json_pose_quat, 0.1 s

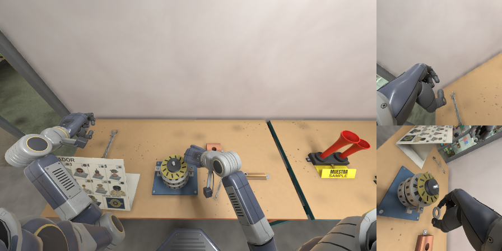R 420 -26 193, 38 -11 -92, 34 94 3, 17, tips 15 25 124, 16 69 125, 6 45 63, -10 43 56, -22 42 51. L 494 390 331, 41 0 -91, -91 0 -41, 9, tips 17 -30 106, 18 -64 108, 7 -44 74, -10 -40 66, -21 -39 60. Base. Head 0 50. Camera 110 1 810, 64 0 -77, 0 -100 0
{"right": {"position": [0.420, -0.026, 0.193], "rotation": [0.203, 0.170, 0.964, -0.022], "gripper": 0.017, "thumb": [0.015, 0.025, 0.124], "index": [0.016, 0.069, 0.125], "middle": [0.006, 0.045, 0.063], "ring": [-0.010, 0.043, 0.056], "little": [-0.022, 0.042, 0.051]}, "left": {"position": [0.494, 0.390, 0.331], "rotation": [0.146, -0.691, 0.693, -0.147], "gripper": 0.009, "thumb": [0.017, -0.030, 0.106], "index": [0.018, -0.064, 0.108], "middle": [0.007, -0.044, 0.074], "ring": [-0.010, -0.040, 0.066], "little": [-0.021, -0.039, 0.060]}, "base": [0.000, 0.000, 0.000], "head": [0.001, 0.872]}

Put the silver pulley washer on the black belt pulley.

{"right": {"position": [0.418, 0.020, 0.219], "rotation": [0.203, 0.108, 0.973, -0.005], "gripper": 0.001, "thumb": [0.016, 0.033, 0.123], "index": [0.016, 0.061, 0.123], "ring": [-0.011, 0.043, 0.056], "little": [-0.021, 0.041, 0.052]}, "left": {"little": [-0.021, -0.040, 0.060]}}
